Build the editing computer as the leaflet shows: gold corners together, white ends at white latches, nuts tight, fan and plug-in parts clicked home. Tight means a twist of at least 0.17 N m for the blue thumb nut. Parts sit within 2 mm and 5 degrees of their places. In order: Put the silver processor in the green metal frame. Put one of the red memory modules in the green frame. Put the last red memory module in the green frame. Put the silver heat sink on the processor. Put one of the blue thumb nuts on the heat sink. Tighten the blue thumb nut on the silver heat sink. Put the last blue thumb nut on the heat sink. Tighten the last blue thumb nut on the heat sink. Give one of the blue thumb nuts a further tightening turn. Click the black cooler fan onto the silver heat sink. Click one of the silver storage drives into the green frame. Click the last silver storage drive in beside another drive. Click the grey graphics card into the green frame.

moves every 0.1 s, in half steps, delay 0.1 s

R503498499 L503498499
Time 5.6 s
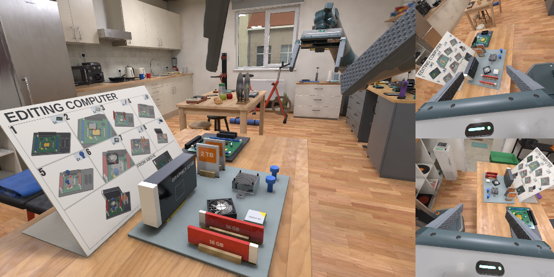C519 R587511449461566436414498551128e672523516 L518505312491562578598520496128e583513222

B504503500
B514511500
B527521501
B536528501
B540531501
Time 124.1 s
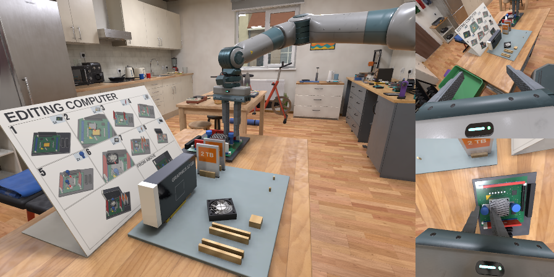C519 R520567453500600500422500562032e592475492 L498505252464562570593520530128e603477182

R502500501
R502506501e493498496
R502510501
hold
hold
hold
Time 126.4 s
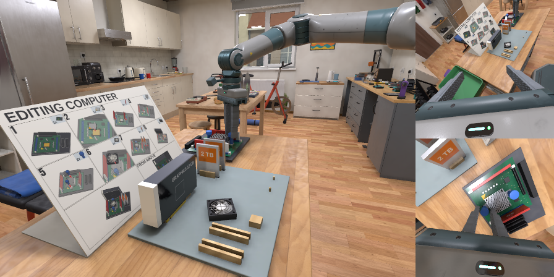C519 R520569453500600500457500590032e591475492 L498505252464562570593520530128e603476182

R502466501499498502500e503482499
R498450503501496503500e506470499
R487436509503484507500
R474430514507470512500
R454438523507448514500
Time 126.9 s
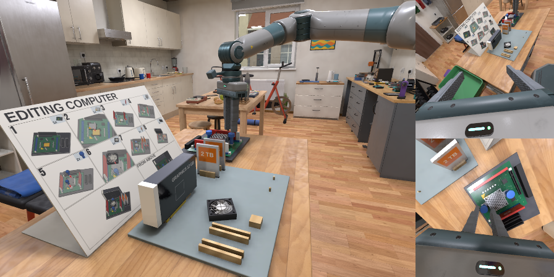C519 R519562453499600501455499589032e592471492 L498505252464562570593520530128e603477182

R438456530509428513500
R425490535508412505500
R424524534507406497500
R433554531502414489500
R449568524498430485500
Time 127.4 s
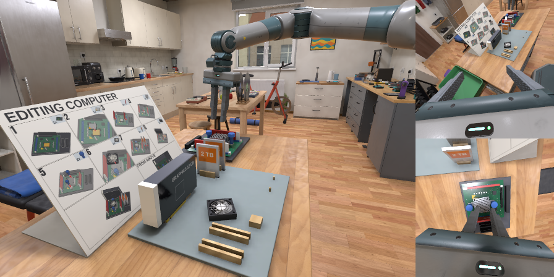C519 R506555459492600503418492556032e589471490 L498504252464562570593520530128e603477182

R469568518497454486500
R485558509498474492500e462534471
R495538504
R501520503500496500500
hold
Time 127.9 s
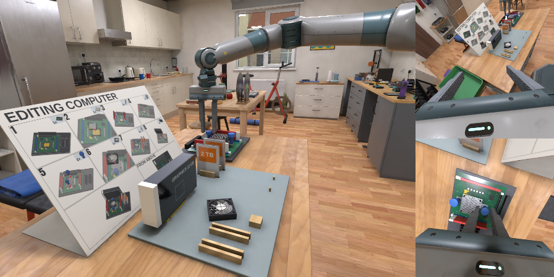C519 R499568462500600500403500526032e579479483 L498505252464562570593520530128e603477182

hold
hold
R502498501500534500468
R502498501500570500500
R502498501500604500500
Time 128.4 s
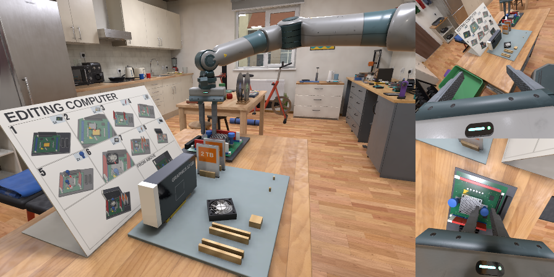C519 R499569462500600500404500529030e579479483 L498505252464562570593520530128e603477182

R502498501500622500500
R502498501500630500500e493492493
R502498501500634500500
R503498499500634500500
R503498499500634500500
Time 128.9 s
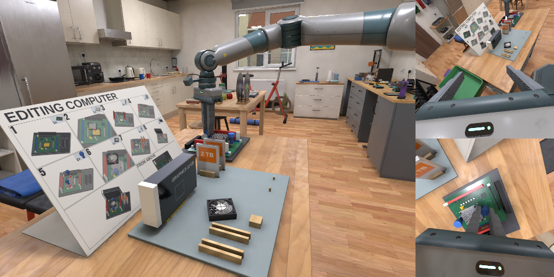C519 R499569462500600500456500590023e579478482 L498505252464562570593520530128e603476182

R503498499500628500500e494486491
R503498499500616500500
R503498499500596500500
R503498499500574500500
R503498499500546500500
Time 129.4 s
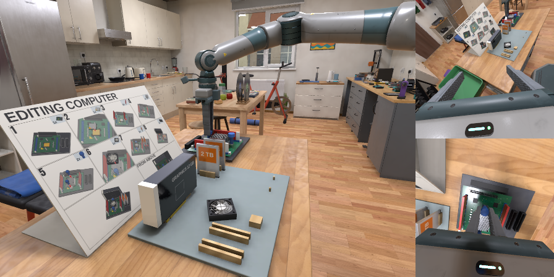C519 R499569463500600500539500592023e578475482 L498505252464562570593520530128e603477182

R501498498500524500500
hold
hold
hold
R501498498500534500500
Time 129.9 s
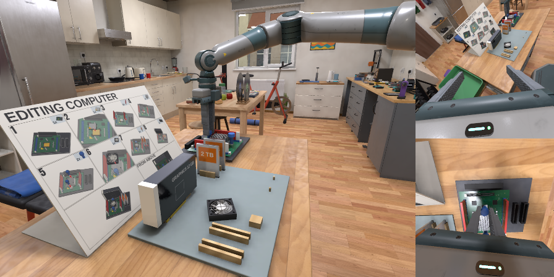C519 R499569463500600500556500583023e578475481 L498504252464562570593520530128e603477182

R501498498500564500500
R501498498500580500500
R502498497499574502500
R502498497499550502500
R501498498
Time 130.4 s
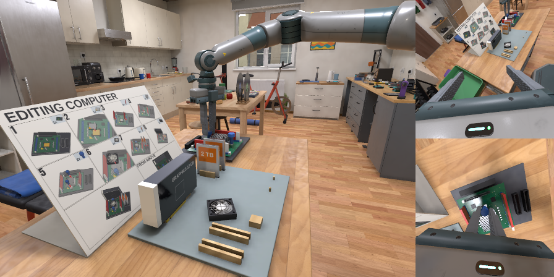C519 R499569463500600501582499557023e578474481 L498504252464562570593520530128e603477182

hold
hold
hold
R501498498500518500500
R501498498500532500500
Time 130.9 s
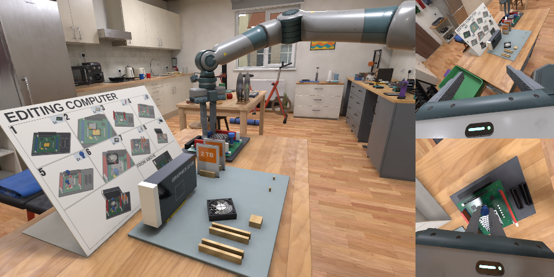C519 R499569462500600500588500548023e578474481 L498504252464562570593520530128e603477182

R501498498499540502500
R500498500499536502500
R500498500499524502500
hold
R500498500500506500500
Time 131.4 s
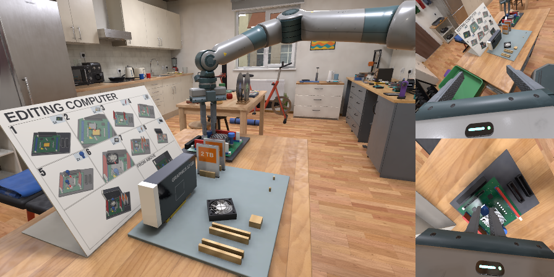C519 R499569462500600500596500529023e578473481 L498505252464562570593520530128e603477182

hold
hold
hold
R502498501500500500500
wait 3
R502498501500500500510
R500498500500500500509
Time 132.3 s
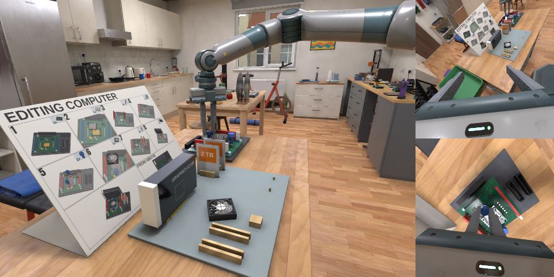C519 R499569462500600500596500526023e578473481 L498505252464562570593520530128e603477182

hold
hold
R503496502499500502500
R503490502
R503480499
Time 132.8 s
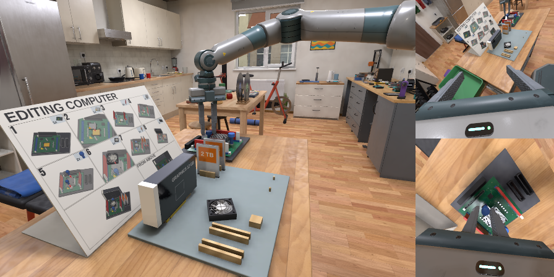C519 R499569462500600500596500526032e577473481 L498505251464562570593520530128e603477182

R503466495
R502450485501500506500
R502438468504502512500
R499432442507504523500
R498438413507504533500
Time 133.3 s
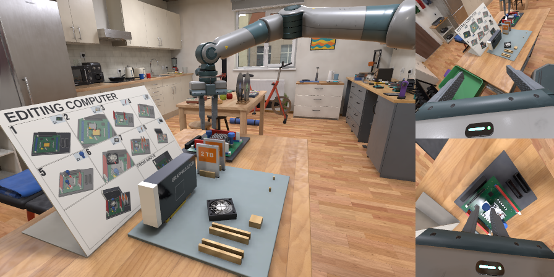C519 R499561460497600501597503526032e580469482 L498505252464562570593520530128e603477182

R497448386507504540500
R498460366504506545500e501454487
R499472350501506543500
R500482341495506537500
R503490336490506527500e451490450
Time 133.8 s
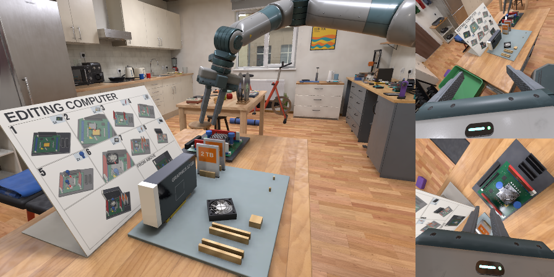C519 R498551437470595507593528523032e582459481 L498505252464562570593520530128e603477182

R507496336486506515500e440496438
R510502336483506504500e431500425
R513508338484506495500e426504412
R516516337485506483500e421508397
R520524339488506471500
